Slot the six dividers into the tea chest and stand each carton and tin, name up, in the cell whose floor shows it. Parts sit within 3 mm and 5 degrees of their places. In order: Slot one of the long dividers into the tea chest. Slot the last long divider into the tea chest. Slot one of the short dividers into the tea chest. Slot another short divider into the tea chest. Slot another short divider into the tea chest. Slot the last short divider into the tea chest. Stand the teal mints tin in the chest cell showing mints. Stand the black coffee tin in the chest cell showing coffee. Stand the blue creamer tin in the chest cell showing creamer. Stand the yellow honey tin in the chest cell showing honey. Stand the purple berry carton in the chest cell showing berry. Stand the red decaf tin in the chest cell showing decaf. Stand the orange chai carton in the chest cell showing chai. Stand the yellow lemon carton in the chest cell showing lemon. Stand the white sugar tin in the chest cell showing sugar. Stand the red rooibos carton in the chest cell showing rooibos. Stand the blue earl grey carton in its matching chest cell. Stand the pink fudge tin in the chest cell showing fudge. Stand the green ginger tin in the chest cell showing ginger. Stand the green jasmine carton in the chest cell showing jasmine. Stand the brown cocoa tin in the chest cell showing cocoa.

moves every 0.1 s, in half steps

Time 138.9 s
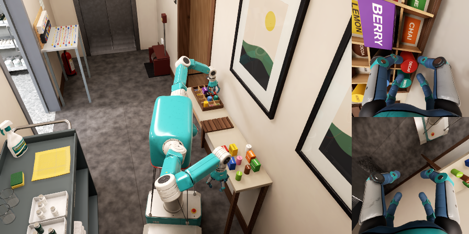C540 R552787454500600500593500536059t500464623i536500623m500536623r464500623e490742417 L583833731517598504531491595044t500529623i529500623m500471623r471500623e514750704

L500422461t500504500i504500500m500496500r495500500
L503446422501504503500t500513500i512500500m500487500r487500500
L505478387501504503500i512500500r487500500
L506496371499504504500r491500500
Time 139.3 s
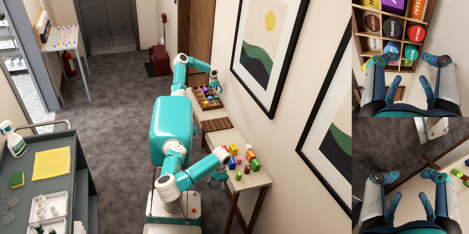C540 R552787454500600500593500536059t500464623i536500623m500536623r464500623e490742417 L584823711516599503533492594066t500540623i539500623m500461623r461500623e510743701

L506498371499504504500
L507498369499504504500
L509498370499504504500
L516498373498504503500
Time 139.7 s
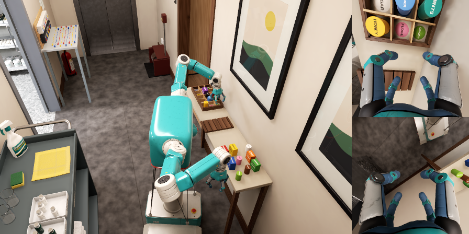C540 R552787454500600500593500536059t500464623i536500623m500536623r464500623e490742417 L586824683512599503537493593070t500542623i542500623m500458623r458500623e513746702

L525496374498504503500
L528496374499504504500e585574503
L531498373499504504500
L531498373499504502500
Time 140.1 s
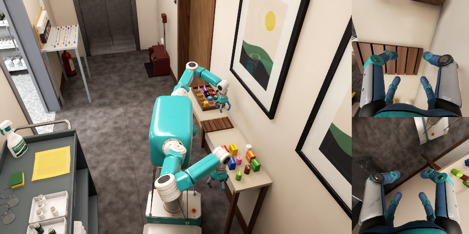C540 R552787454500600500593500536059t500464623i536500623m500536623r464500623e490742417 L593824655510600502540494592070t500542623i542500623m500458623r458500623e531762703

L528498374498504503500
L530496375499504504500
L531498373499504504500
L529498372498504503500
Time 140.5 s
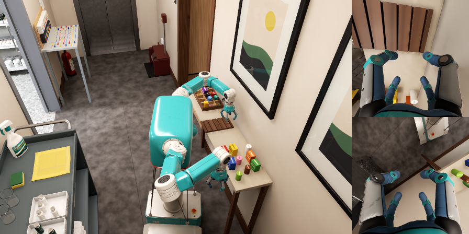C540 R552787454500600500593500536059t500464623i536500623m500536623r464500623e490742417 L600824627507600502543495590070t500542623i542500623m500458623r458500623e556775690

L528498374498504503500
L528498374499504502500
L531498373499504502500
L534498376499506504500
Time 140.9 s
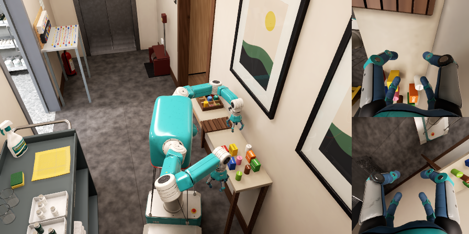C540 R552787454500600500593500536059t500464623i536500623m500536623r464500623e490742417 L607824599505600501546497589070t500542623i542500623m500458623r458500623e575781667

L539498379499506504500
L544496380498504503500
L548496380498504503500
L552498381499504502500
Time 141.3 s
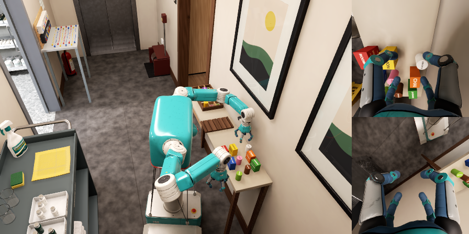C540 R552787454500600500593500536059t500464623i536500623m500536623r464500623e490742417 L618824572501600501549499587070t500542623i542500623m500458623r458500623e585780640

L553500384499504502500
L546508398499504502500
L536518418499504502500
L520524453
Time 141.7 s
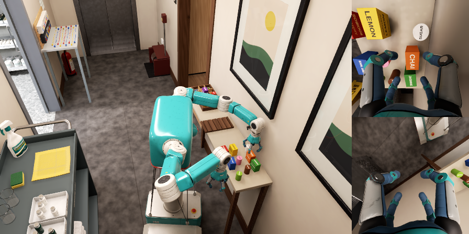C540 R552787454500600500593500536059t500464623i536500623m500536623r464500623e490742417 L627826552499600501551500586070t500542623i542500623m500458623r458500623e584776611

L507526483
L503516499
hold
hold
hold
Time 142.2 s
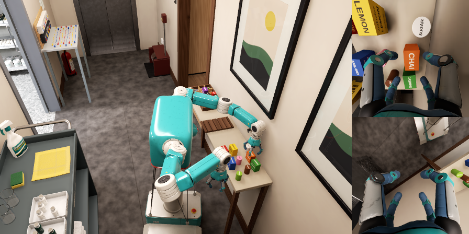C540 R552787454500600500593500536059t500464623i536500623m500536623r464500623e490742417 L627830551500600500551500586070t500542623i542500623m500458623r458500623e583778608

L499498502
hold
hold
hold
L501514503502498494500
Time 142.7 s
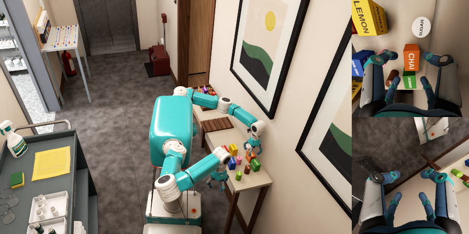C540 R552787454500600500593500536059t500464623i536500623m500536623r464500623e490742417 L627830551500600500551500586070t500542623i542500623m500458623r458500623e583778608

L504532505502496489500t500496500i496500500m500504500r504500500
L502536504t500495500i495500500m500505500r505500500
L502530501t500495500m500505500r505500500
L498516499501500498500t500494500i495500500m500505500r505500500
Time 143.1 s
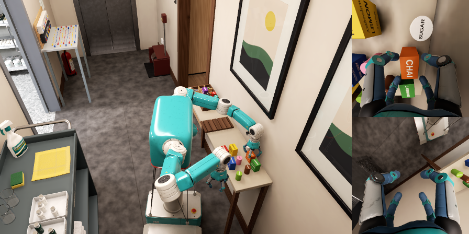C540 R552787454500600500593500536059t500464623i536500623m500536623r464500623e490742417 L628837552504600501550497587062t500538623i538500623m500462623r462500623e583782609

Lt500494500i496500500m500505500r505500500
Lt500494500i495500500m500505500r505500500
Lt500499500i501500500m500500501r505500500
Lt500496499i496500499m500505499r504500499
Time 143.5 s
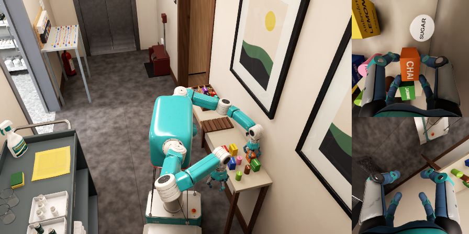C540 R552787454500600500593500536059t500464623i536500623m500536623r464500623e490742417 L628838552505600502550496587056t500534624i536500623m500464624r466500623e583782609

Lt500493497i490500497m500511497r509500497
Lt500489496i485500496m500515495r513500496
Lt500490497m500514496
L497494501i487500497
L497480501
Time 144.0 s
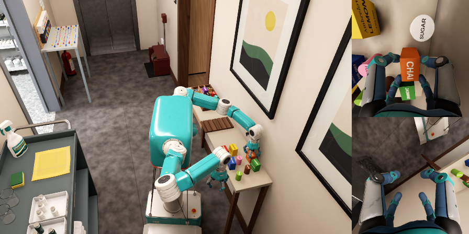C540 R552787454500600500593500536059t500464623i536500623m500536623r464500623e490742417 L628838552505600502550496587051t500532623i534500622m500467623r468500623e583782609

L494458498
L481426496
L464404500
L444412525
